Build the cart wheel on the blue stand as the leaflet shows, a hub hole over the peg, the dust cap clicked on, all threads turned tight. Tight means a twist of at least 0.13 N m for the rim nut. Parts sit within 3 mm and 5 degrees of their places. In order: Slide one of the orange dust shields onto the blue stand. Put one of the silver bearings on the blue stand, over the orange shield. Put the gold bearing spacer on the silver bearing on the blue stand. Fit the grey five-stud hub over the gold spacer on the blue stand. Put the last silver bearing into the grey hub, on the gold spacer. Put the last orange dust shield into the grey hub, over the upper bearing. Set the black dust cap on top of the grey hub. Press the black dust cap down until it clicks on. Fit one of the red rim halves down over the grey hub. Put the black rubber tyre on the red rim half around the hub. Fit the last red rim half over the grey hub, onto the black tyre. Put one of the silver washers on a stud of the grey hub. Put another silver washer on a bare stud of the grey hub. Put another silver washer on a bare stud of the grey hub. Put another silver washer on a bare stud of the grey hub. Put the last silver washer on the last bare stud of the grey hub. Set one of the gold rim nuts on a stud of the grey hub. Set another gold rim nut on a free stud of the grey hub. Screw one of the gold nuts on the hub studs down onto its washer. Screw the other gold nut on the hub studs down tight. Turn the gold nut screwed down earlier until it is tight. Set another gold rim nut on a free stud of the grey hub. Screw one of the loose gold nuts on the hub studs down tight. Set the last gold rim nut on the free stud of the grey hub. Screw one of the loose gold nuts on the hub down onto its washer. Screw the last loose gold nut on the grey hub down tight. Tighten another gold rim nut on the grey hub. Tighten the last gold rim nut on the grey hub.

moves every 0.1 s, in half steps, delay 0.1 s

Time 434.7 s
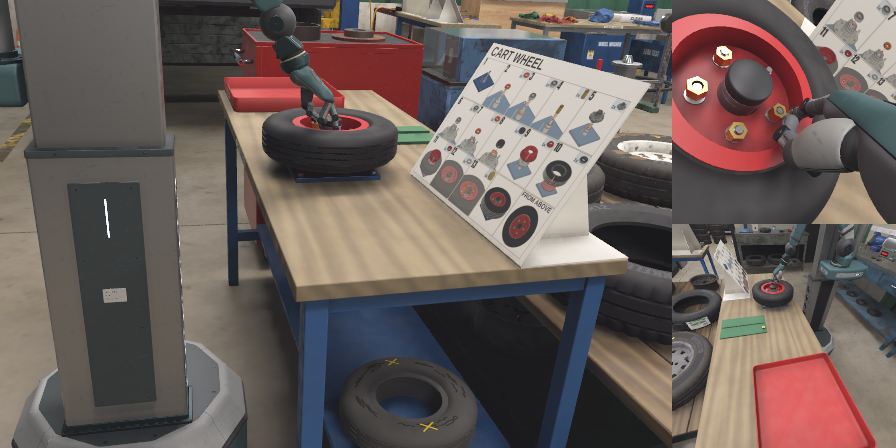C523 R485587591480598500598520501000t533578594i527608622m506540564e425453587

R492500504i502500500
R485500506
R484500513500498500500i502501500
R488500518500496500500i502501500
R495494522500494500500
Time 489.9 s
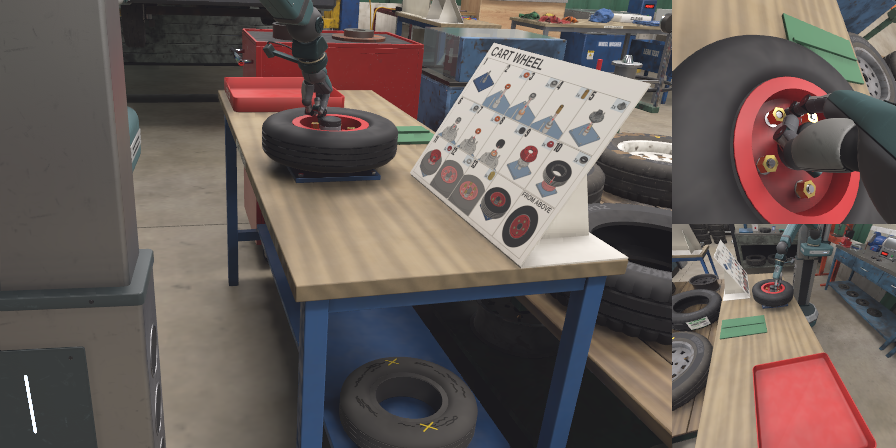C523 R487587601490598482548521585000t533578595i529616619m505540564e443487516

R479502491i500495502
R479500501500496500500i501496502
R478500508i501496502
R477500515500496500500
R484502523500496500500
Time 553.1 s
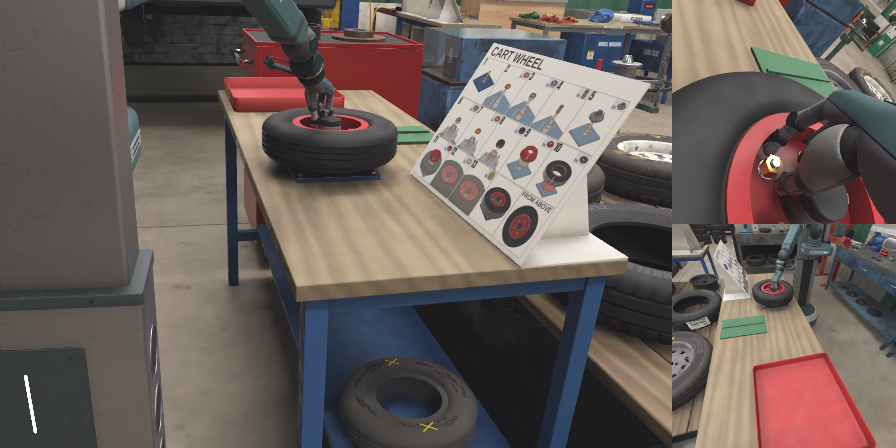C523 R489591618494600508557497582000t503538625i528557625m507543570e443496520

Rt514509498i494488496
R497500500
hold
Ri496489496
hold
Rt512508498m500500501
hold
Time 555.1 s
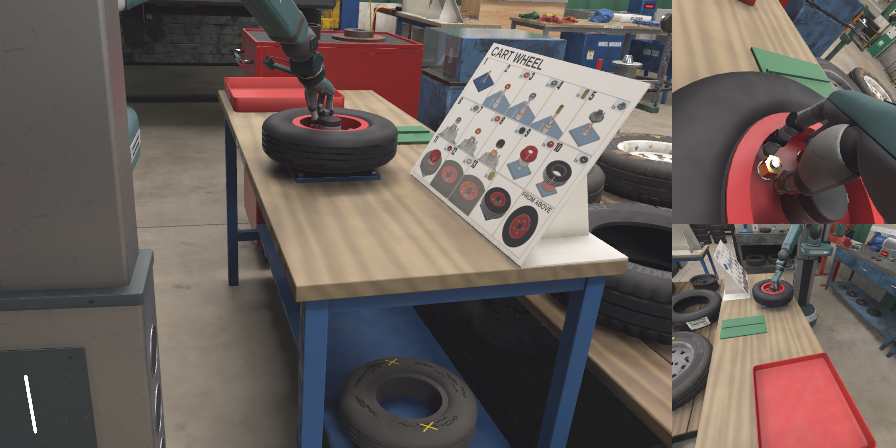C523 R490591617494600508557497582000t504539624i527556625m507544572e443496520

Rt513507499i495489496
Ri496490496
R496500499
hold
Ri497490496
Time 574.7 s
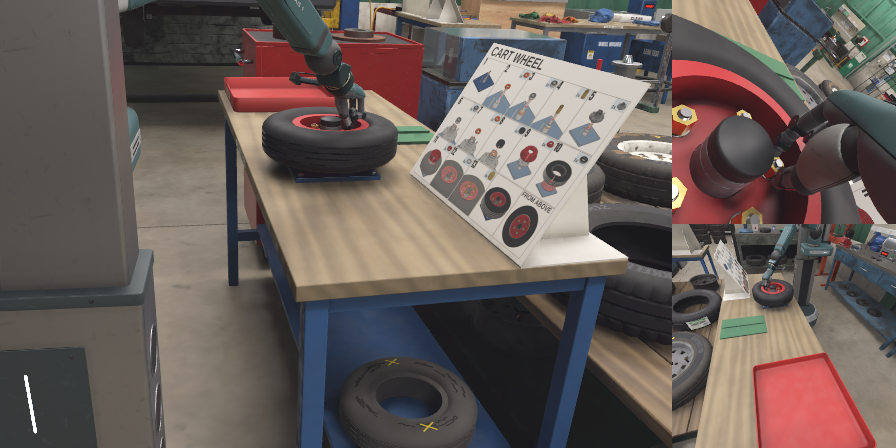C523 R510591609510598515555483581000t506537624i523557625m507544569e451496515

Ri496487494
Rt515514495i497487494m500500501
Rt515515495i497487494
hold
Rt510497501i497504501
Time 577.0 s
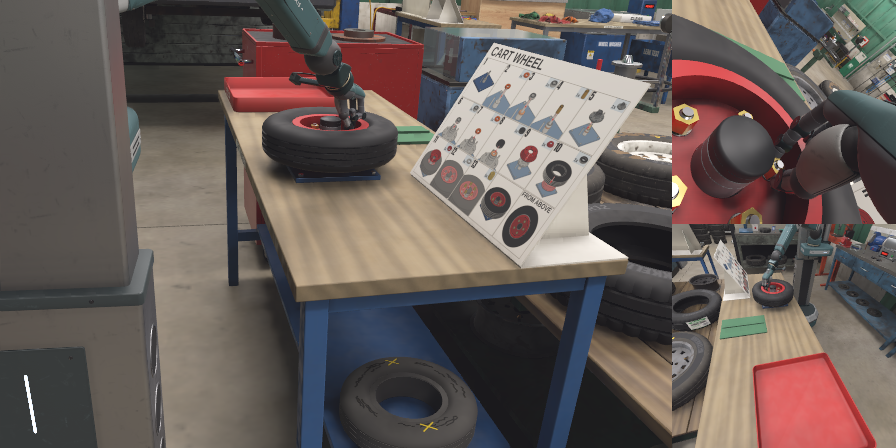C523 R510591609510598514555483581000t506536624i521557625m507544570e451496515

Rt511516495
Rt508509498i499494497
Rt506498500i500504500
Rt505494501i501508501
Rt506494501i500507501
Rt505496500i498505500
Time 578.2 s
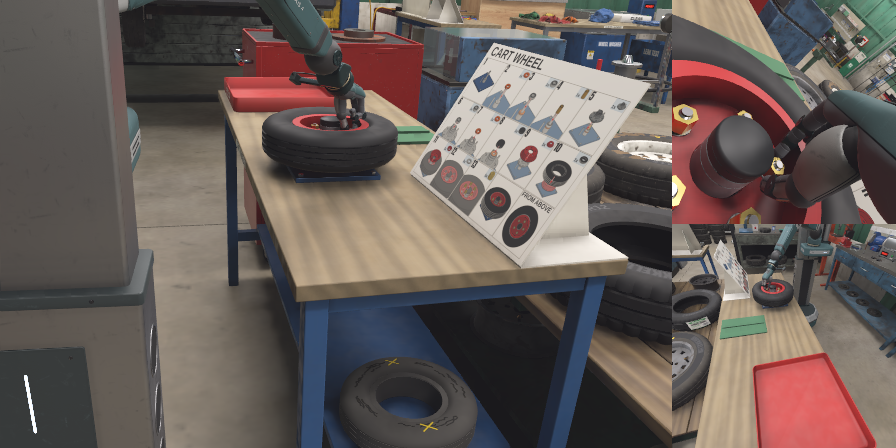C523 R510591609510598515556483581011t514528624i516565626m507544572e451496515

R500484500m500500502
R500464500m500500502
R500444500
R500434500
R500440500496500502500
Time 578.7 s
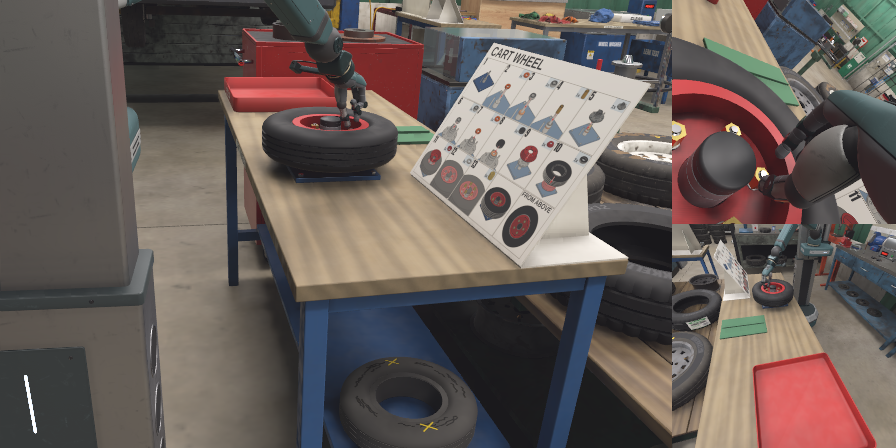C523 R510581609510598515556482581013t515527624i515566626m506544574e449490513

R502452501493498502500
R502470504488498506500
R502486504484498510500
R500496503480498512500
R502498504480498512500
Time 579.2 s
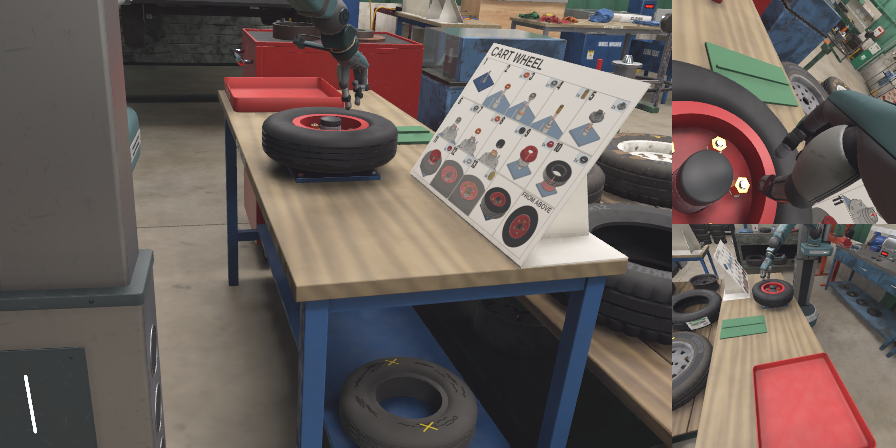C523 R510574609503600503555495583013t515527624i515566626m506544574e450490513

R502500504482498509500
R502500501487498507500
R500500500492498504500
R500500500496498502500
hold
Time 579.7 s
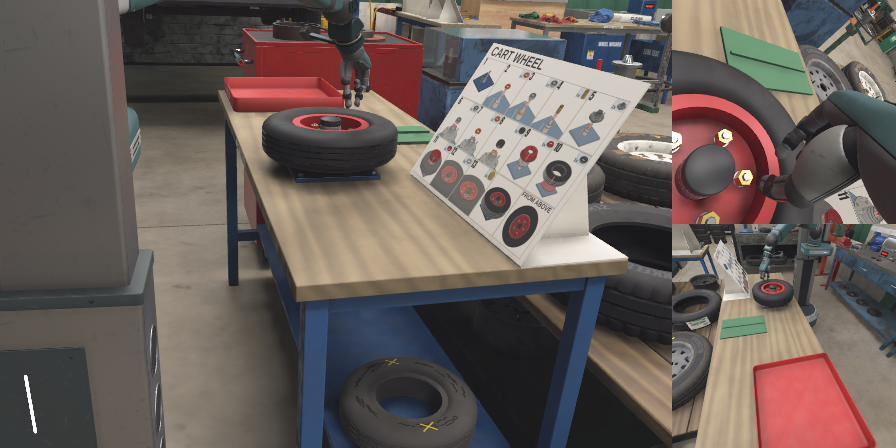C523 R510574609498600493554507584013t515527624i515566626m506544574e451497516

hold
hold
R500498500 B503500499
B511500499
B521500500
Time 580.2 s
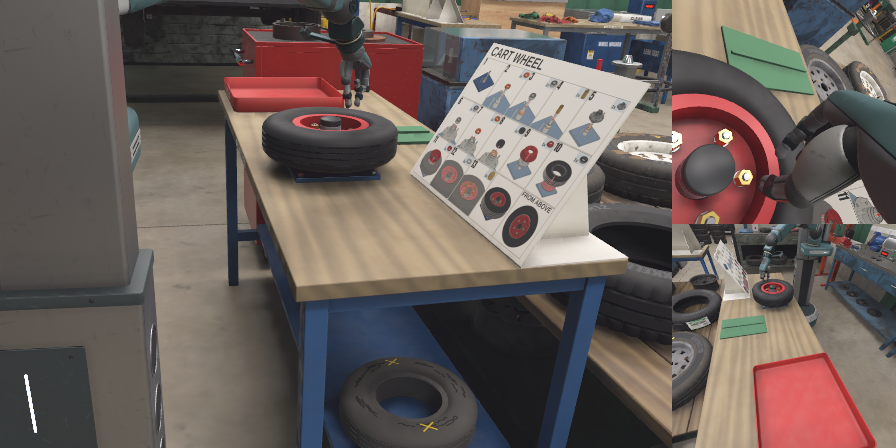C523 R511574610498600493553507584013t515527624i515566626m506544574e451498516

B532500500
B541500500
B550500500
B557500500
B563500500
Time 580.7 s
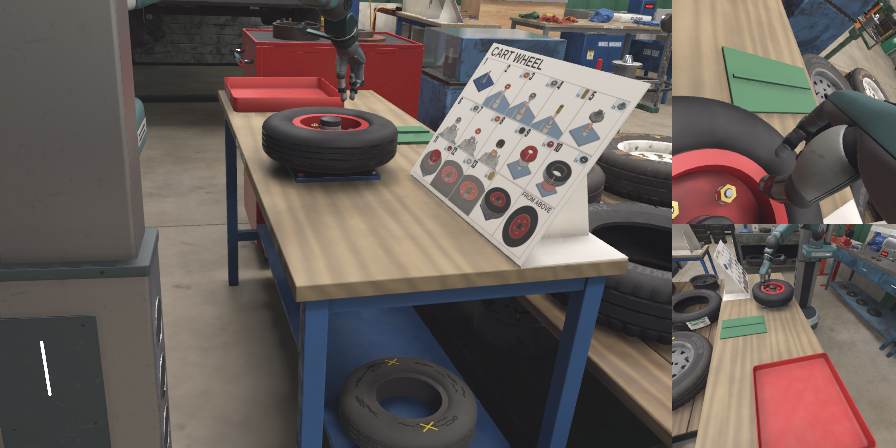C523 R507574632498600493553507584013t515527624i515566626m506544574e447498539

B568500499
B571500499
B573500499
B572500500
B570500500
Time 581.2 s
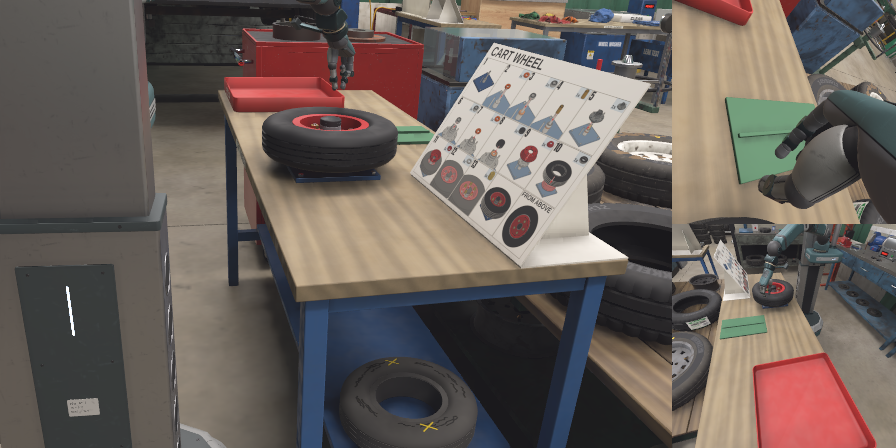C523 R501574668498600493554507584013t515527624i515566626m506544574e442498574

B567500499
B563500499
B556500500
B549500500
B540500500
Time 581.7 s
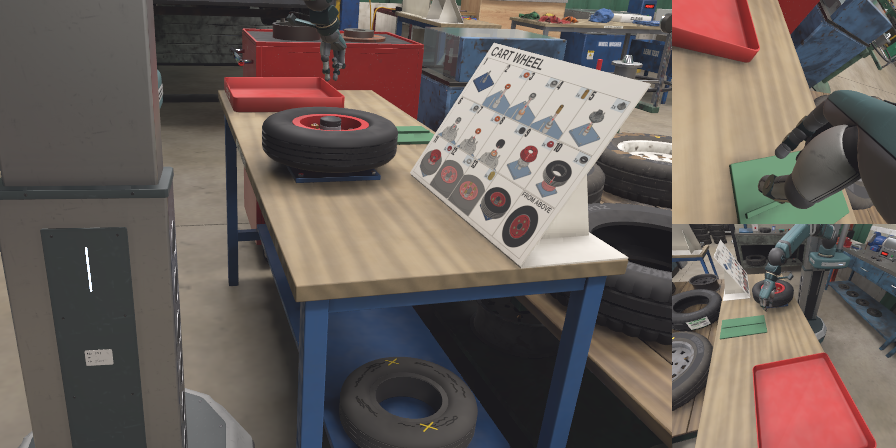C523 R496574698498600493554507584013t515527624i515566626m506544574e437498605

B531500499
B521500500
B511500500
hold
hold
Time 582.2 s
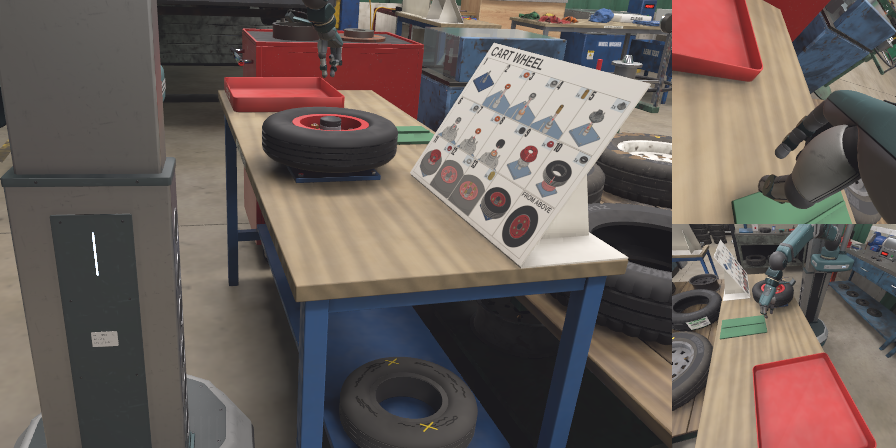C523 R495574708498600493554507584013t515527624i515566626m506544574e435498614

hold
hold
R497502475500502500500
R497500443500504500500
R495498411500508500500
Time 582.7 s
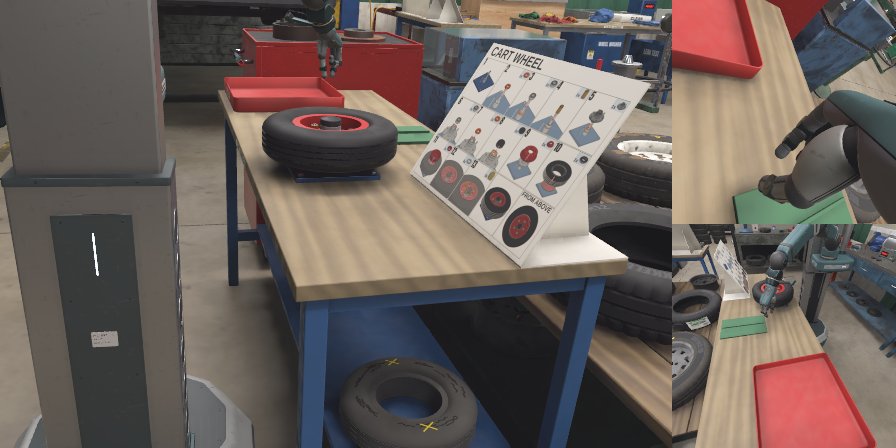C523 R495574703498600493555507583013t515527624i515566626m506544574e435491612

R493498394500510500500
R493500386500510500500
R494498384499510502500
R492498383499512502500
R495498383499512502500
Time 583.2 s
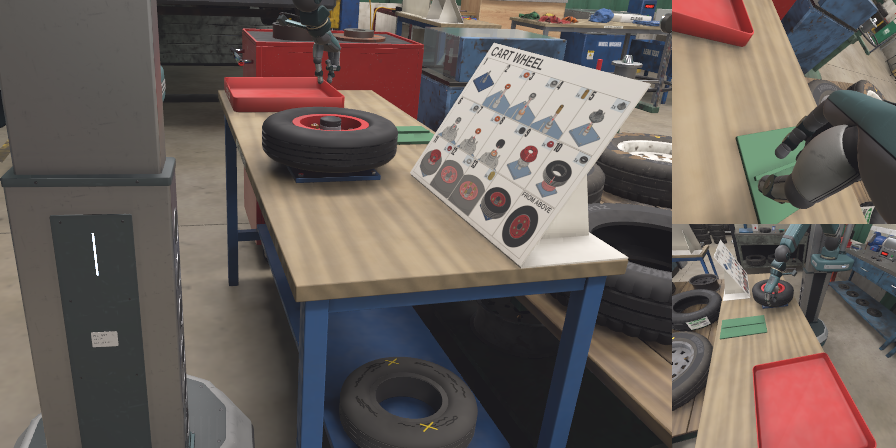C523 R493574675498600494563506578013t515527624i515566626m506544574e432469597

R495500383499512502500
R495500383499514502500
R495502383499514502500
R495502383499514502500
R495504383499516502500
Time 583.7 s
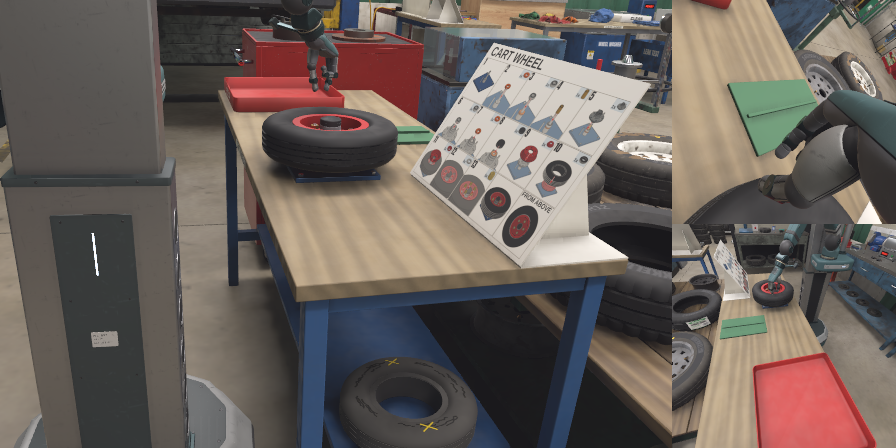C523 R490574645497600494572506569013t515527624i515566626m506544574e428457583

R497508384499518502500
R497514389499518502500
R497520402499516502500
R499526432497510500500
R500528462497506500500
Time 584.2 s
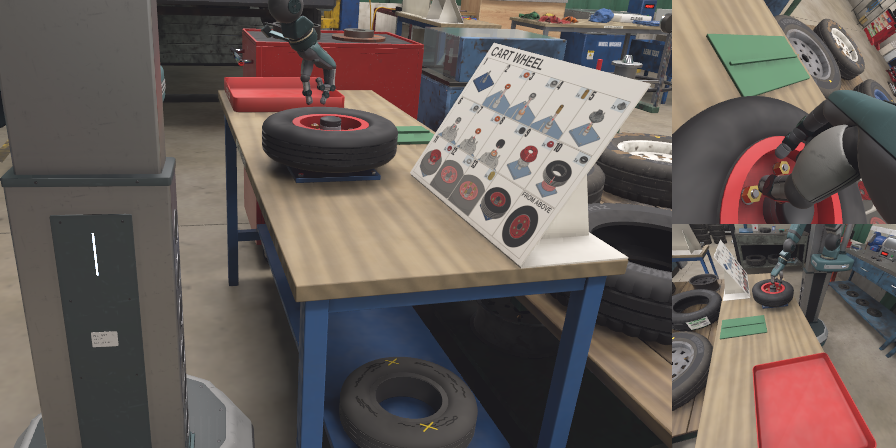C523 R489578620495600495581507559013t515527624i515566626m506544574e427452573

R501520483
R502508494
hold
R501500498
R500504500
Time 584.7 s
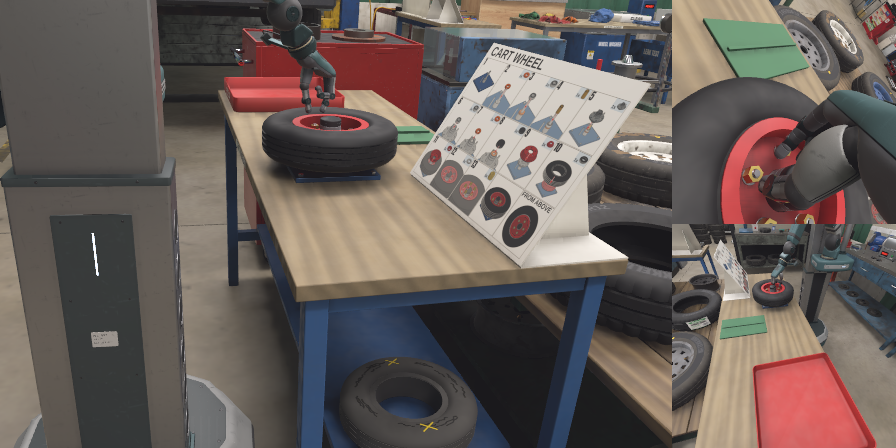C523 R489580618495600494581507558013t515527624i515566626m506544574e429453574

R500518500
R500532500
R501540498
R500538500
R500530500
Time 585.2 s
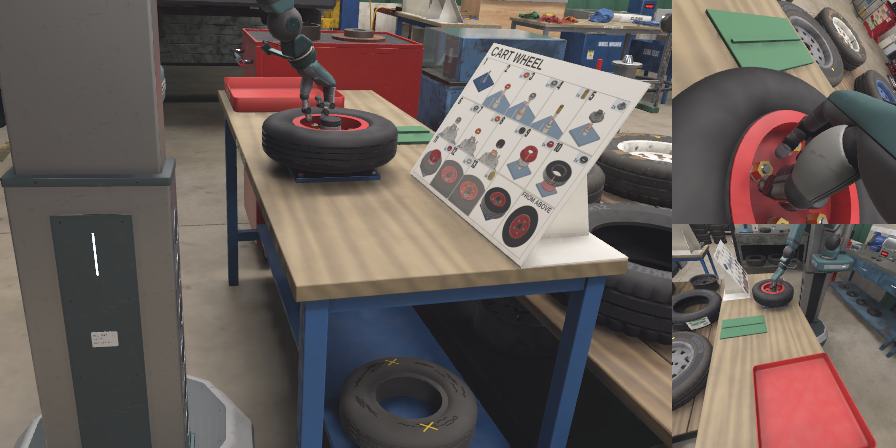C523 R489588618495600494581508558013t515527624i515566626m506544574e433457577

R500524500
hold
hold
R500500500
hold
hold
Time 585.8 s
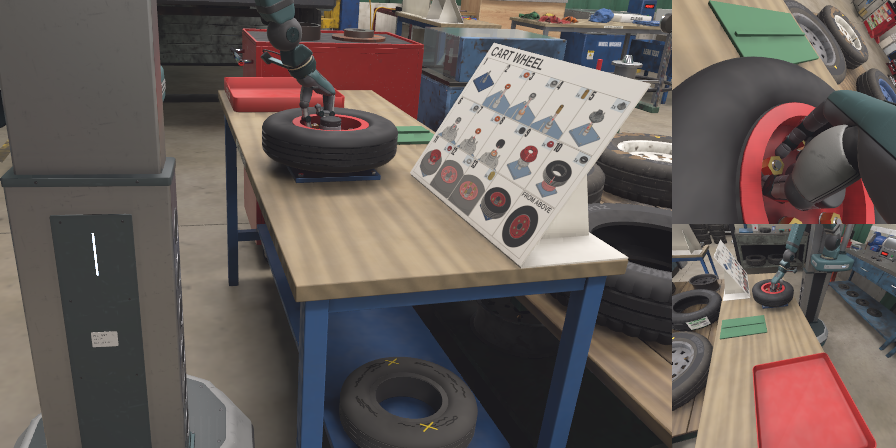C523 R489591618495600494581508558013t515527624i515566626m506544574e435459578

hold
R499498502
hold
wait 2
Rt500505500i500494500
hold
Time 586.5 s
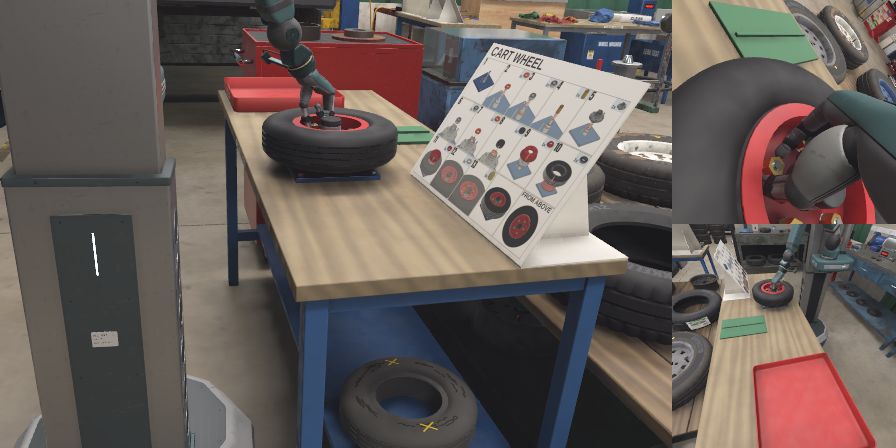C523 R489591618495600494581507558012t515528624i515566626m506544574e435459578

Rt500505500i500494500
Rt500499500i501493500
Rt500505498i501493498m500500499
Rt501512497i502488496m500500497
Rt501513496
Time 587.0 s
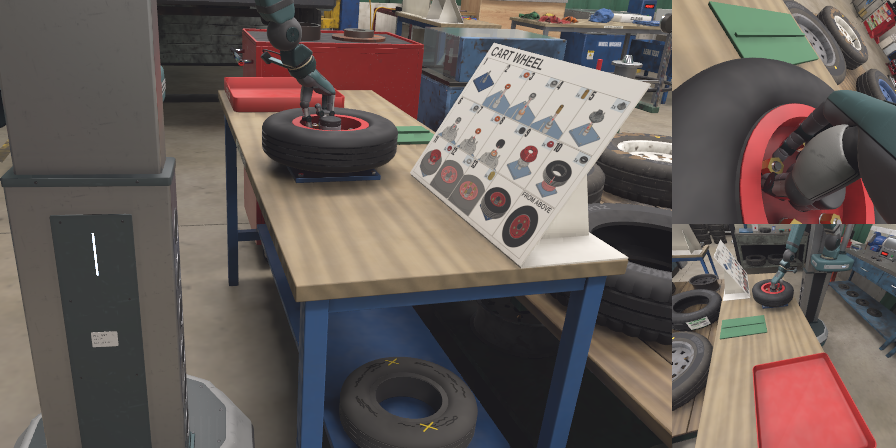C523 R489591618495600494581507558007t515530624i516560626m506544573e435459578

Rt500508498i501494498m500500497
Rm500500497
Rm500500497
Ri501493497m500500497
Ri501492497m500500497
Rt500508498m500500497
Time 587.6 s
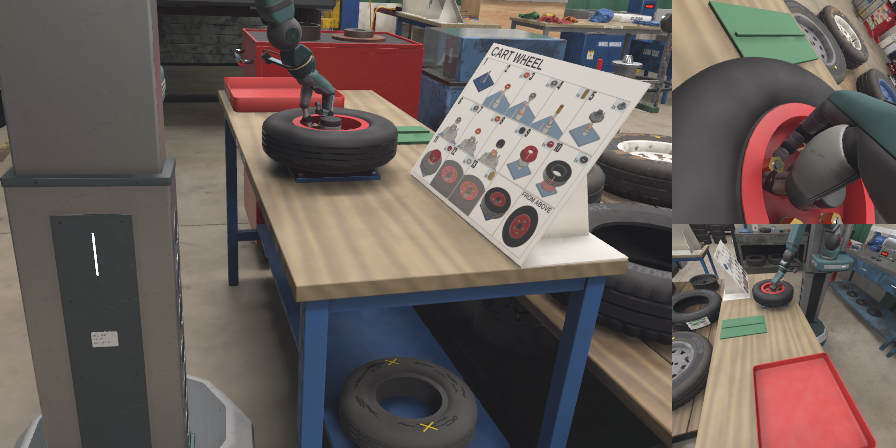C523 R489591618495600494581507558006t516531624i516560625m506544568e435459578

Rm500500497
Rm500500497
Rt500509498i501491498m500500497
hold
Ri501491497m500501498
Ri502490496
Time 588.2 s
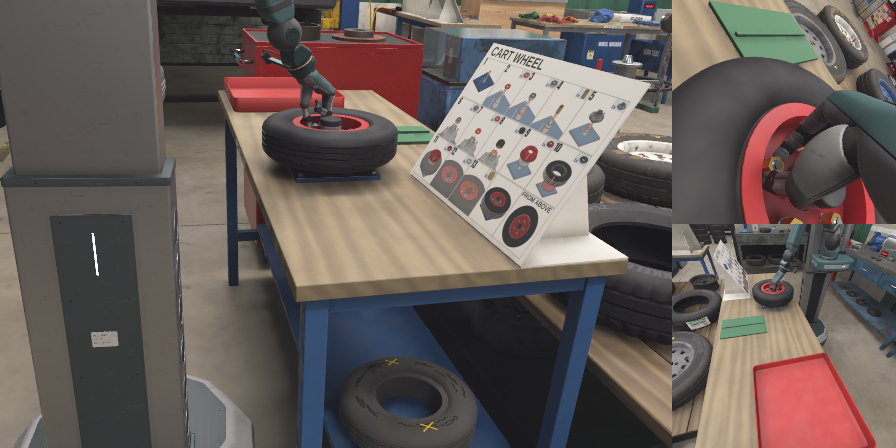C523 R489591618495600494581507558006t516531624i515560626m506544563e435459578

Rt501510497
hold
Rt500511497
Ri501489497
hold
Rt500511497
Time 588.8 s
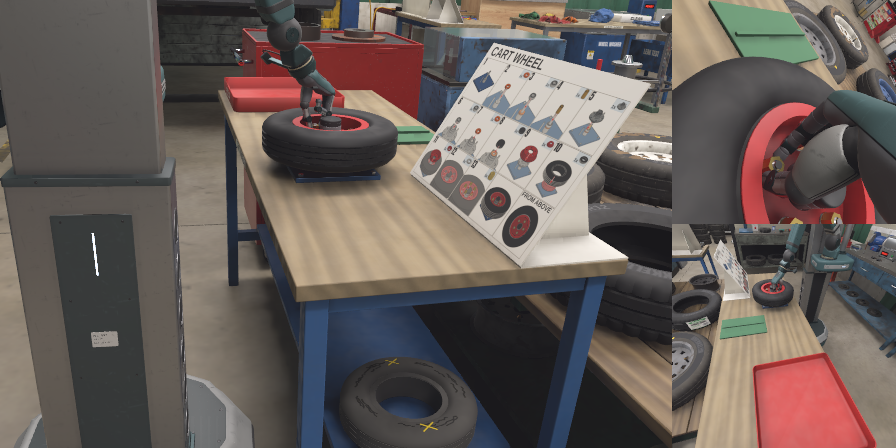C523 R489591618495600494581507558006t516532624i516560625m506545562e435459578

Rt500512496i502488496
Rt501508497i502492497m500500501
Rt500496500i500504500m500500502
Rt498495500i501505500m500500503
Rt494497500i505503500m500500503
Rt489501500i510499500
Rt488505500i512495500m500500502
Rt491507500i508494500
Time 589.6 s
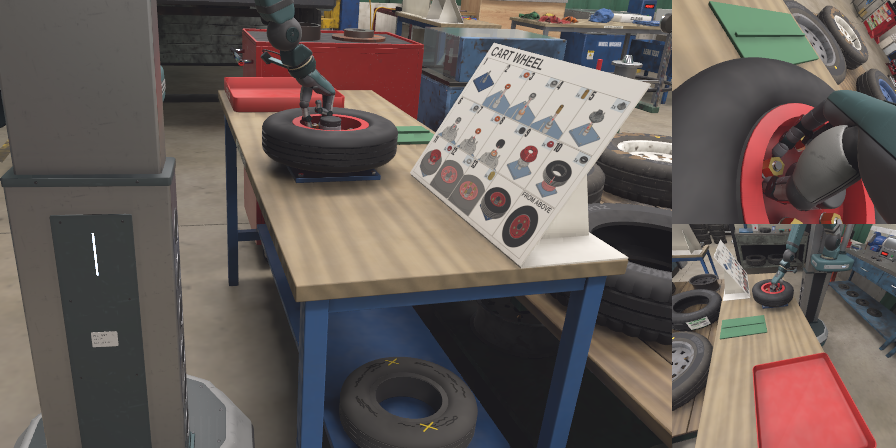C523 R489591618495600494581507558012t510528624i521564625m506545566e435459578

Rt499510500i501491499m500500502
Rt508514498i495486496
Rt513516497i493484494
Rt514509498i495489496
Ri495489496
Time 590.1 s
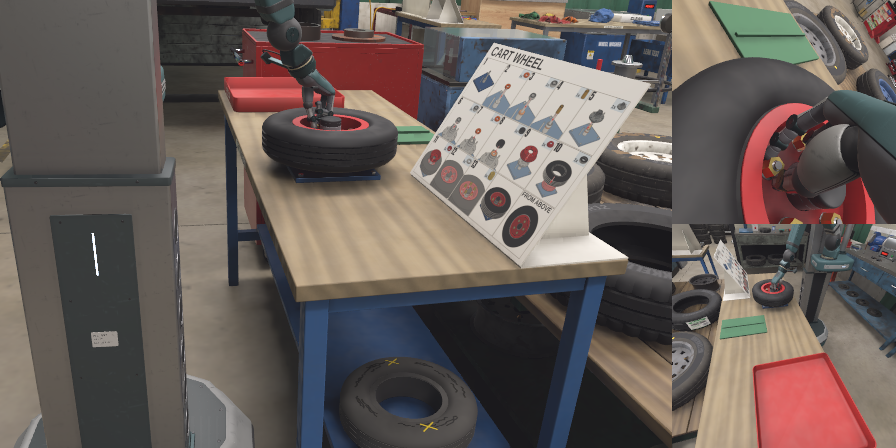C523 R489591618495600494581507558000t505538624i526554625m506545568e435459578

Rt513509497i495489495
Rt512511497i494488495m500500501
Rt513512496i495488494
Rt513513495i495488494
Rt514514495
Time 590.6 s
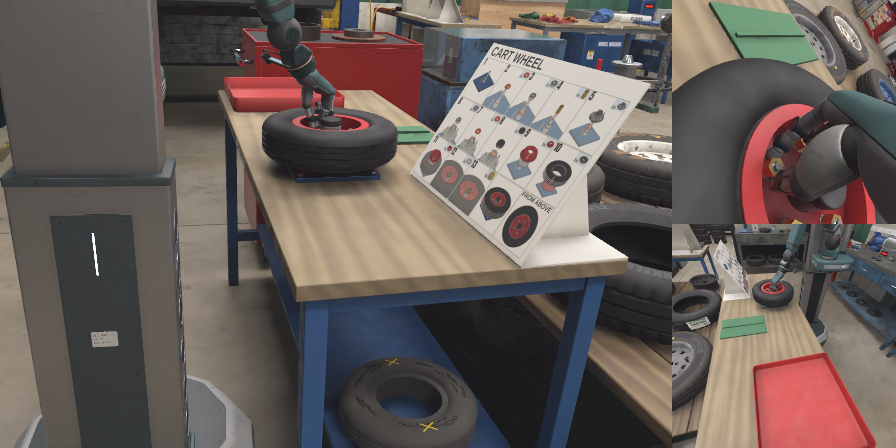C523 R489591618495600494581507558001t506535624i522556625m506545569e435459578

Rt514515495
Ri499486495
Rt508497500i497504500
Rt507494500i497507500
Ri499507500
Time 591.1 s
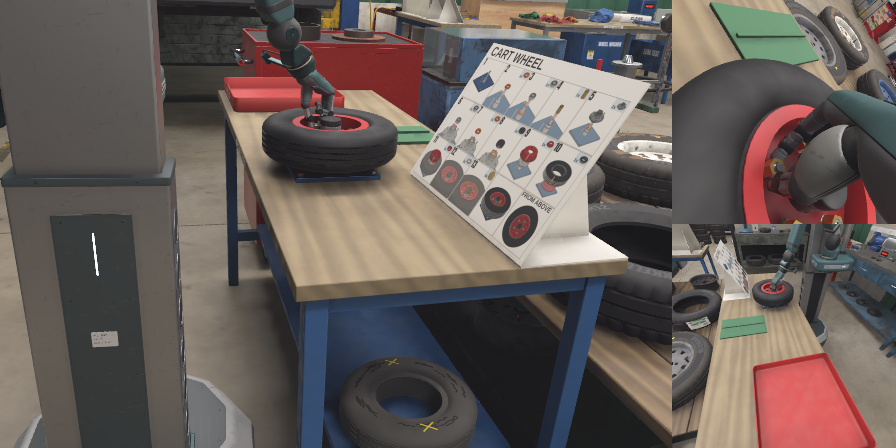C523 R489591618495600494581507558006t511531624i517560625m506545569e435459578

Rt499497500i503504500
Rt492501500i508500500
Rt488504500i512496500
Rt489506500i511494500
Rt496508500i504492499
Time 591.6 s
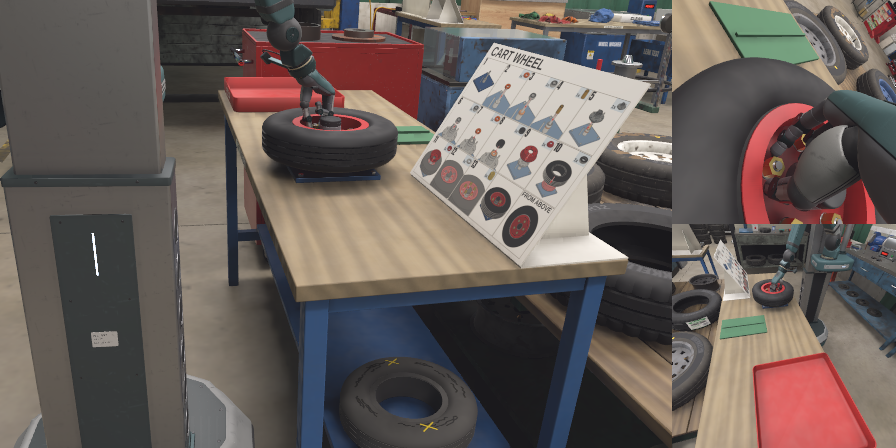C523 R489591618495600494581508558009t505530624i526562625m506545569e435459578

Rt505512499i497488497
Rt512516498i493484495
Rt514511499
Ri494489496
Rt512510498i494488496
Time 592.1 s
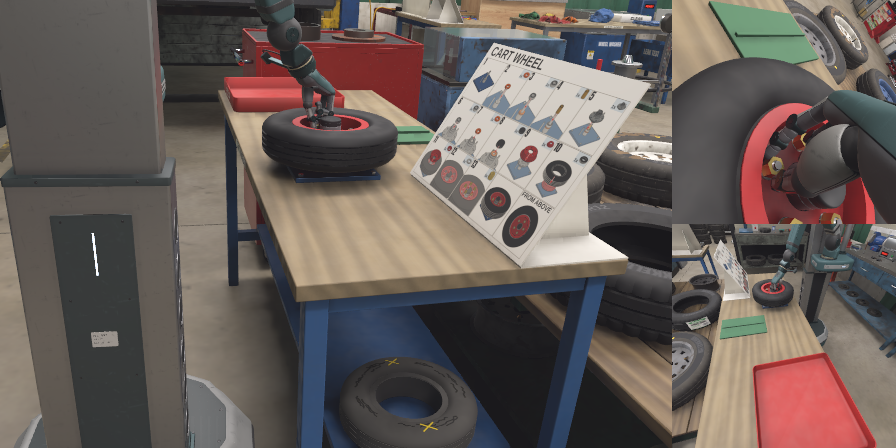C523 R489591618495600494581507558000t507535625i527555625m506545569e435459578

Rt511511497i494488495
Rt511512496i496488495
Rt511513496i496488495
hold
Rt511514496
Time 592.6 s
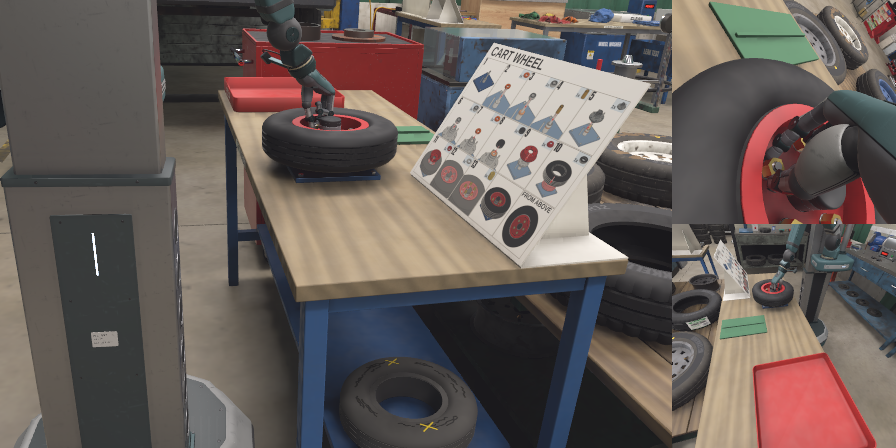C523 R489591618495600494581507558002t509534625i522556626m506545569e435459578

hold
Rt501499500i499502500
Rt499497500i500505500
Rt499495500i501506500
Rt498497500i502504500
Rt496500500i504501500
Rt494503500i505498500
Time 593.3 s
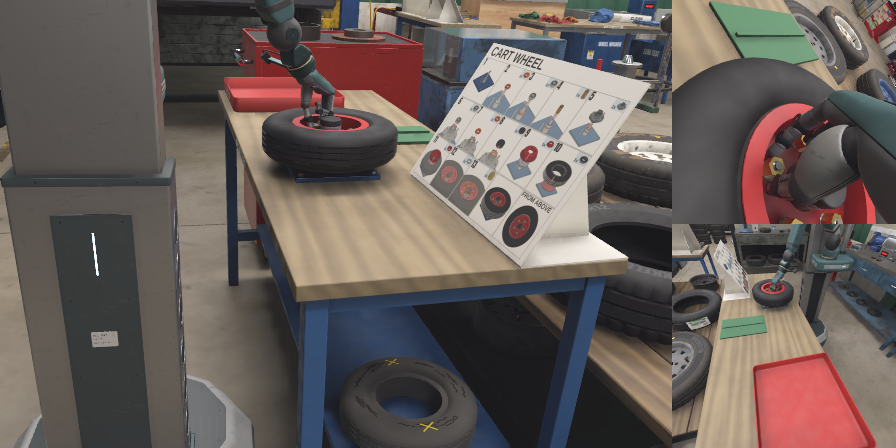C523 R489591618495600494581508558010t507529625i523562626m506545569e435459578

Rt494504500i506496500
Rt498505499i503495499
Rt504509499i498491498
Rt510514498i493486496
Rt512515497i492484495
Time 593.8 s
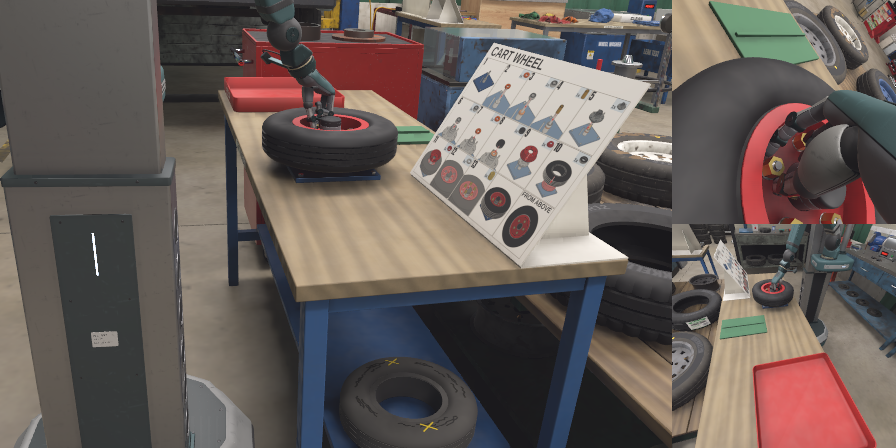C523 R489591618495600494581508558001t503535624i529557625m506545569e435459578

Rt514510498i494488496
Ri495489496
R500500500500500500500
hold
Ri497489495
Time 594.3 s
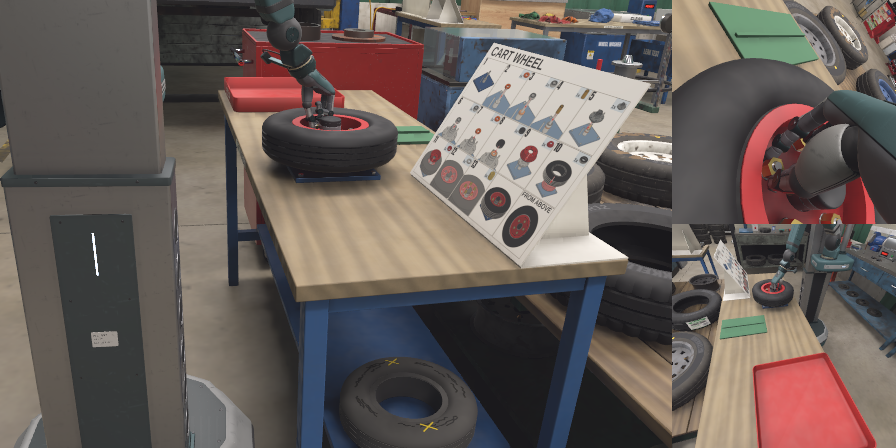C523 R489591618495600494581507558002t508534625i523556626m506545569e435459578

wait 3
Ri498489496
Rt505513497
Rt499505498i502497498
Rt494498499i504503500
Rt496497499i503504500
Rt500495499i498506500
R500500500t507494500i493506500
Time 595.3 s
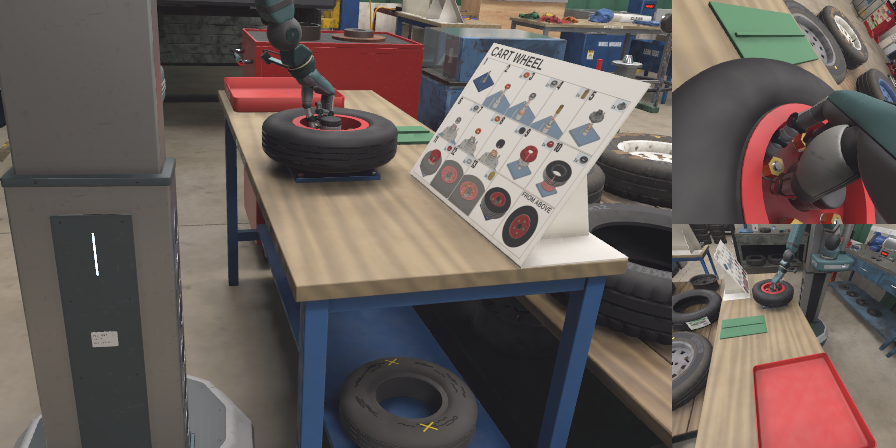C523 R489591618495600494581507558006t504532624i527560625m506545569e435459578

Rt511495500i490505500
Rt499500500i501500500
Rt501501500i499500500m500499502
Rt504500500i497501500m500499504
Ri494502500m500499504
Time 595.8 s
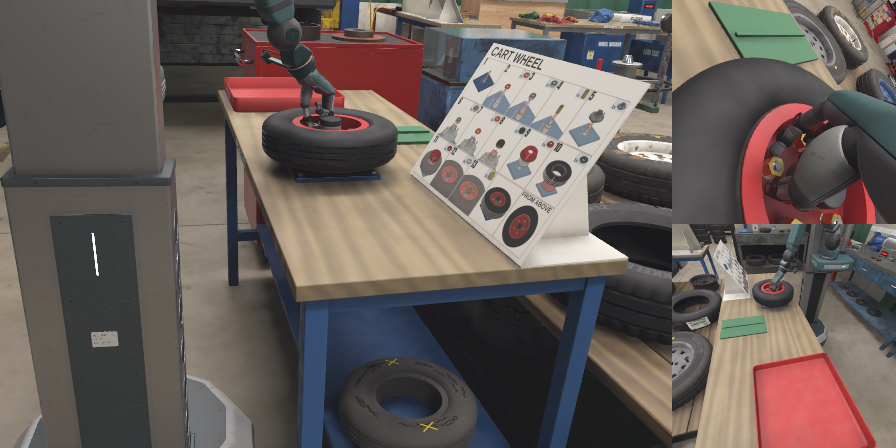C523 R489591618495600494581507558011t509529624i522564626m506545570e435459578

R500492500i496502500m500499503
R500470500t501499500i497501500
R500448500i499501500m500500501
R498432499
R498432499499500502500
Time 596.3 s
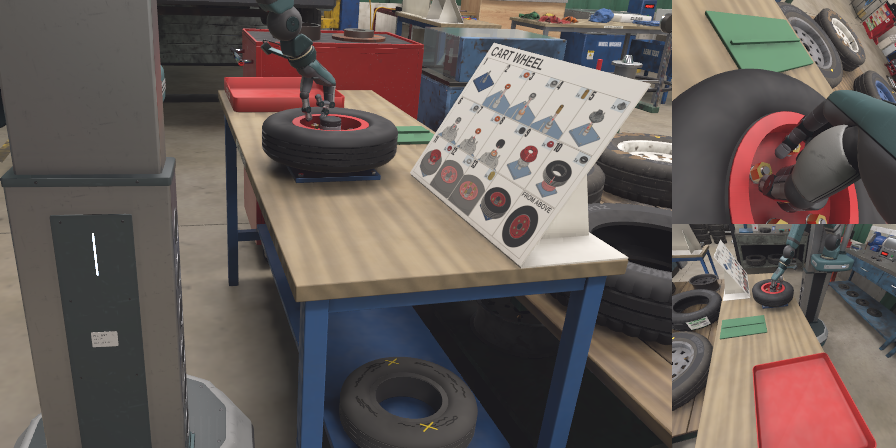C523 R489584618495600494581507558012t515528624i515566626m507543574e432456576

R500446500495498506500
R502466501491496508500
R503484503490496510500
R502496501492496509500
R500500503495498506500
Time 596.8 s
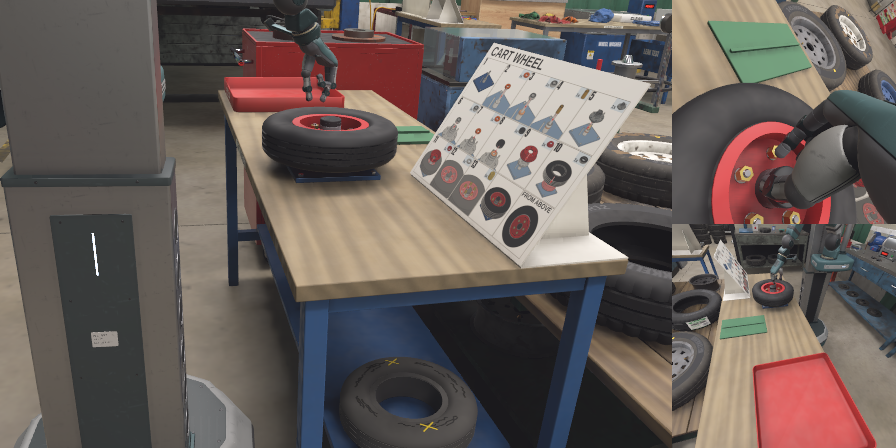C523 R489573618489599488579516559013t515527624i516567626m507544574e426451572

R499500502
hold
hold
B503500500
B513500500
B529500500
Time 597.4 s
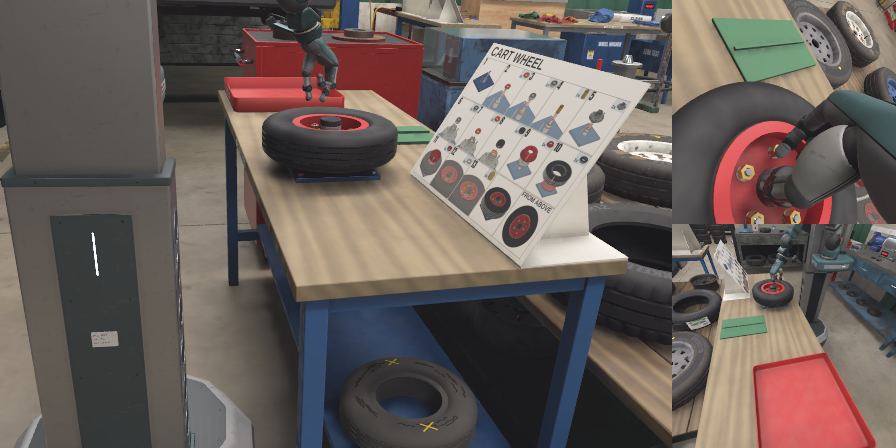C523 R489573618488598487579517559013t515527624i516567626m507544574e426451572

B544500499
B553500499
B555500499
B550500499
B539500499
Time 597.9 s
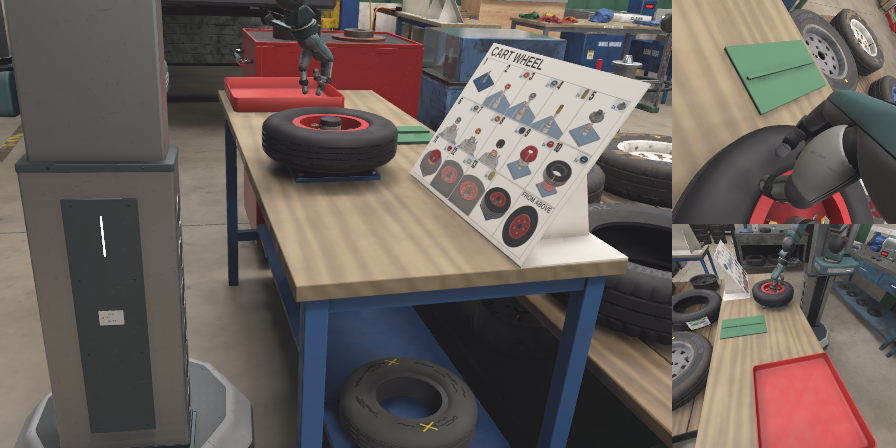C523 R485574642488598487579517559013t515527624i516567626m507544574e422451598

B522500499
hold
hold
hold
hold
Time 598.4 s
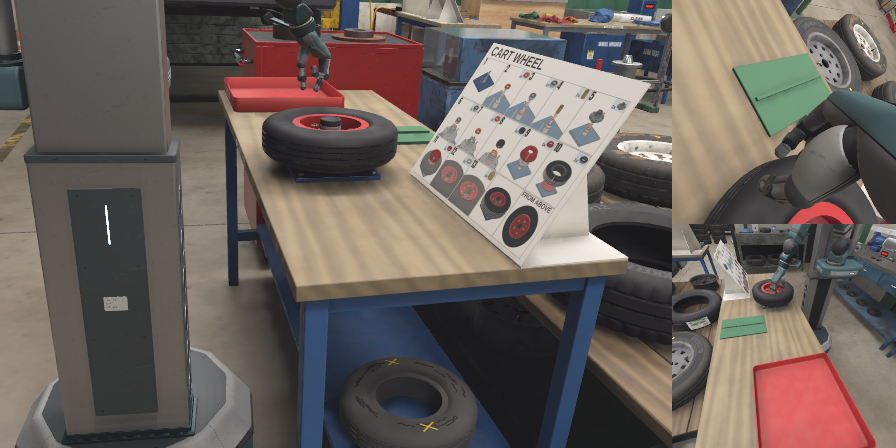C523 R484573649488598487579517559013t515527624i516567626m507544574e421451603

hold
hold
hold
hold
R504500473500506500500
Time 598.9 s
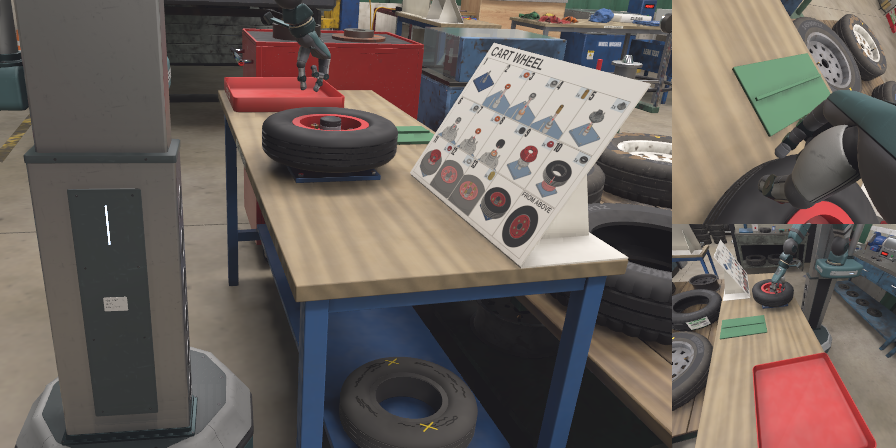C523 R484573649488598487579517559013t515527624i516567626m507544574e421451603

R511500439500514500500
R516498407500520500500
R519500391500524500500
R521508386500526500500
R519520394499524502500
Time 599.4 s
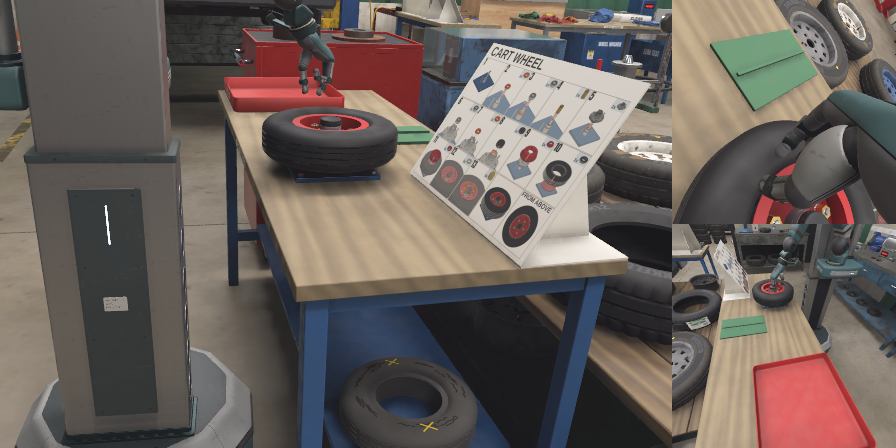C523 R487574631486598489587517546013t515527624i516567626m507544574e421448595

R514532426499516502500
R509538461500508500500
R504526485
R502510494
hold
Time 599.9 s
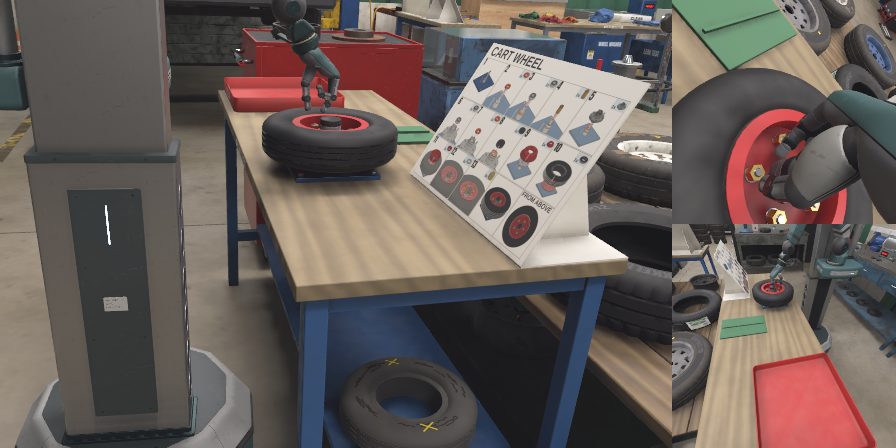C523 R489580619485598491591518537013t515527624i516567626m507544574e425450593

R500500497500500500500
hold
hold
R500516500502504501500
R500534497502506501500
R500542497503508500500
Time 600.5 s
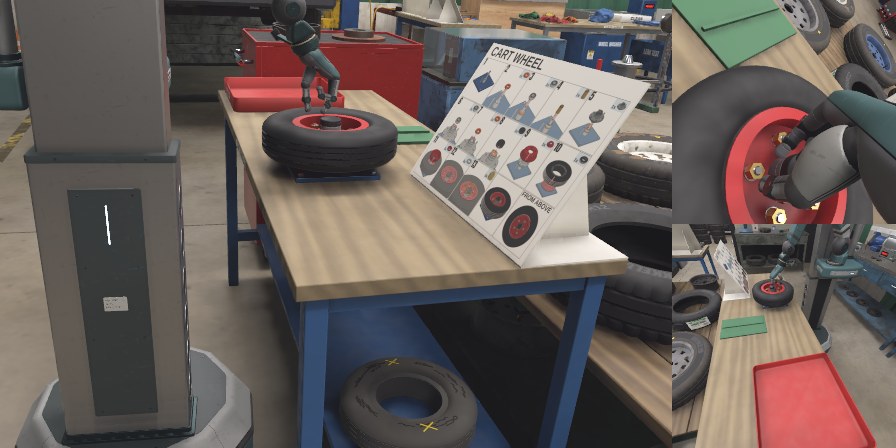C523 R489582618484598491592518536013t515527624i516567626m507544574e428452594

R500538497503506500500
R498530499502504501500
R500524500
hold
R498506499
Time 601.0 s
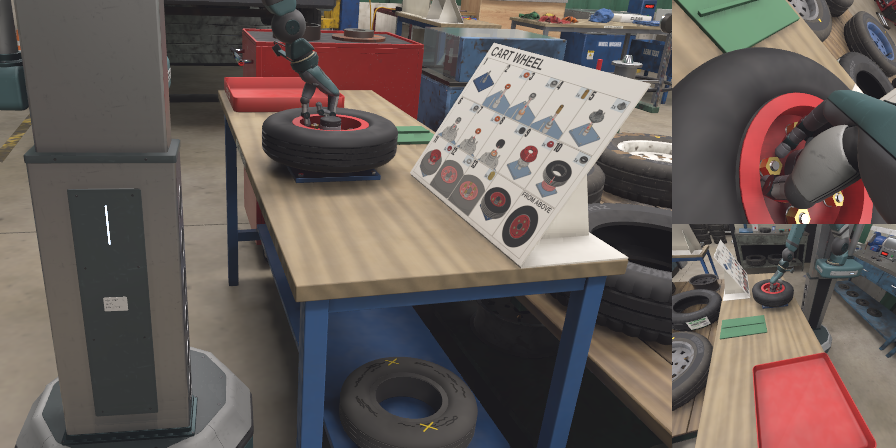C523 R489590618484598493593518533013t515527624i516567626m506544573e433456595

hold
hold
Rt500505500i500495500
hold
Ri500495500
Rt500499500i500494500
